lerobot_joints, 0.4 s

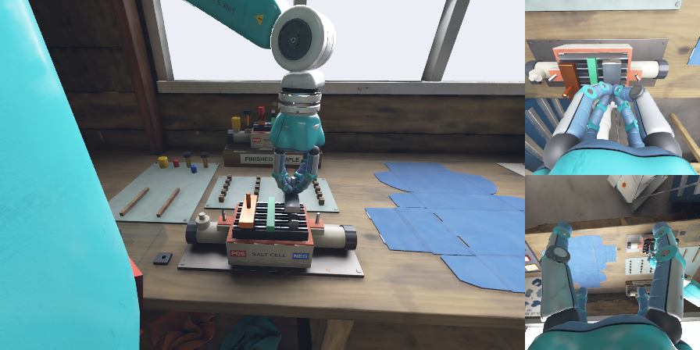R joints 112 17 -53 63 101 -115 -14, 418 29 480, 0 0 -100, 0 100 0, 126, tips 0 -73 123, 72 0 123, 0 72 123, -72 0 123. L joints 82 73 -99 123 -96 64 70, 370 297 136, 0 1 -100, 100 7 0, 2, tips 0 6 122, 7 0 123, 0 -9 123, -9 0 123. Torso joints 512. Base. Head 53 28. Camera 132 72 328, 54 70 -47, 79 -61 0
{"right_j1.pos": 112.0, "right_j2.pos": 17.5, "right_j3.pos": -53.3, "right_j4.pos": 63.2, "right_j5.pos": 101.4, "right_j6.pos": -114.9, "right_j7.pos": -14.4, "right_grip.pos": 100, "right_thumb_x.pos": 0.0, "right_thumb_y.pos": -72.6, "right_thumb_z.pos": 123.2, "right_index_x.pos": 72.4, "right_index_y.pos": 0.0, "right_index_z.pos": 123.3, "right_middle_x.pos": 0.0, "right_middle_y.pos": 72.4, "right_middle_z.pos": 123.3, "right_ring_x.pos": -72.4, "right_ring_y.pos": 0.0, "right_ring_z.pos": 123.3, "left_j1.pos": 82.5, "left_j2.pos": 73.2, "left_j3.pos": -99.0, "left_j4.pos": 122.7, "left_j5.pos": -95.6, "left_j6.pos": 64.0, "left_j7.pos": 70.3, "left_grip.pos": 2, "left_thumb_x.pos": 0.0, "left_thumb_y.pos": 6.2, "left_thumb_z.pos": 122.4, "left_index_x.pos": 6.9, "left_index_y.pos": 0.0, "left_index_z.pos": 122.6, "left_middle_x.pos": 0.0, "left_middle_y.pos": -9.2, "left_middle_z.pos": 122.9, "left_ring_x.pos": -8.7, "left_ring_y.pos": 0.0, "left_ring_z.pos": 123.4, "t1.pos": 511.7, "forward.pos": 0.0, "left.pos": 0.0, "turn_left.pos": 0.0, "pan.pos": 52.6, "tilt.pos": 28.0}

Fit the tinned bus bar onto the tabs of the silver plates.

{"right_j1.pos": 111.9, "right_j2.pos": 17.5, "right_j3.pos": -53.3, "right_j4.pos": 63.2, "right_j5.pos": 101.4, "right_j6.pos": -114.9, "right_j7.pos": -14.4, "right_grip.pos": 100, "right_thumb_x.pos": 0.0, "right_thumb_y.pos": -72.5, "right_thumb_z.pos": 123.2, "right_index_x.pos": 72.3, "right_index_y.pos": 0.0, "right_index_z.pos": 123.3, "right_middle_x.pos": 0.0, "right_middle_y.pos": 72.3, "right_middle_z.pos": 123.3, "right_ring_x.pos": -72.3, "right_ring_y.pos": 0.0, "right_ring_z.pos": 123.3, "left_j1.pos": 81.1, "left_j2.pos": 71.5, "left_j3.pos": -99.3, "left_j4.pos": 121.8, "left_j5.pos": -97.2, "left_j6.pos": 63.0, "left_j7.pos": 71.4, "left_grip.pos": 0, "left_thumb_x.pos": 0.0, "left_thumb_y.pos": -6.6, "left_thumb_z.pos": 114.6, "left_index_x.pos": -7.1, "left_index_y.pos": -2.0, "left_index_z.pos": 114.6, "left_middle_x.pos": 1.0, "left_middle_y.pos": 12.8, "left_middle_z.pos": 108.9, "left_ring_x.pos": 14.3, "left_ring_y.pos": -2.0, "left_ring_z.pos": 108.4, "t1.pos": 511.7, "forward.pos": -0.3, "left.pos": 0.0, "turn_left.pos": 0.0, "pan.pos": 52.5, "tilt.pos": 28.0}
